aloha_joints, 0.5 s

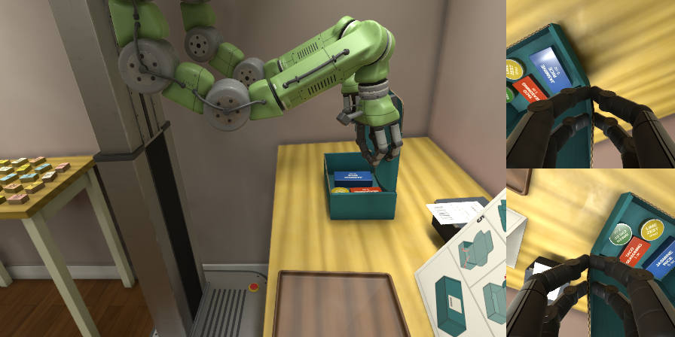R joints -8 -2 46 70 130 132 23, 544 -137 187, 15 0 -99, -44 89 -6, 0, tips 19 -5 145, 18 5 145, -18 6 146, -18 -7 147. L joints -7 0 41 74 129 134 19, 547 149 187, 16 0 -99, 45 89 7, 0, tips 18 4 146, 18 -6 145, -18 -6 145, -18 6 147. Torso joints 808. Base. Camera 366 -829 521, -15 88 -44, 99 12 -10
[-0.115, 0.000, 0.707, 1.292, 2.256, 2.335, 0.338, 0.00, 0.018, 0.004, 0.146, 0.018, -0.006, 0.145, -0.018, -0.006, 0.145, -0.018, 0.006, 0.147, -0.140, -0.041, 0.799, 1.219, 2.276, 2.308, 0.395, 0.00, 0.019, -0.005, 0.145, 0.018, 0.005, 0.145, -0.018, 0.006, 0.146, -0.018, -0.007, 0.147, 0.808, 0.000, 0.000, 0.000]

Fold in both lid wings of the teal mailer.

[-0.193, -0.023, 0.620, 1.432, 2.244, 2.321, 0.921, 0.00, 0.018, -0.014, 0.135, 0.018, 0.021, 0.130, -0.018, 0.019, 0.130, -0.018, -0.023, 0.129, -0.217, -0.065, 0.707, 1.368, 2.265, 2.293, 0.984, 0.00, 0.019, 0.013, 0.136, 0.018, -0.019, 0.131, -0.018, -0.022, 0.129, -0.018, 0.024, 0.128, 0.808, 0.000, 0.000, 0.000]
